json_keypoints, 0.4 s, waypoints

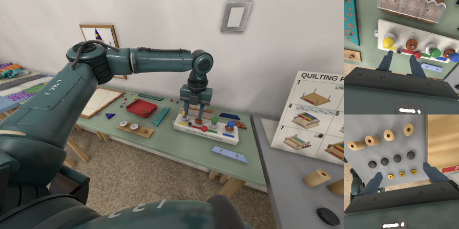R 314 -474 142, 0 0 -100, 0 -100 0, 110. L 490 79 98, 0 -1 -100, 1 -100 1, 46. Base. Head 21 40. Camera 109 30 406, 72 27 -64, 35 -94 0
{"right": {"points": [313.7, -474.4, 261.8, 313.8, -409.5, 141.7, 313.7, -539.5, 141.8]}, "left": {"points": [489.8, 79.9, 217.9, 489.7, 45.9, 98.1, 489.3, 112.4, 97.7]}, "base": [0.0, 0.0, 0.000], "head": [0.359, 0.690]}

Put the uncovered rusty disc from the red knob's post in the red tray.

{"right": {"points": [313.9, -474.6, 261.2, 314.0, -409.7, 141.2, 313.9, -539.7, 141.2]}, "left": {"points": [513.5, 53.7, 193.5, 513.1, 19.9, 73.7, 512.5, 86.3, 73.4]}, "base": [0.5, -0.3, -0.001]}
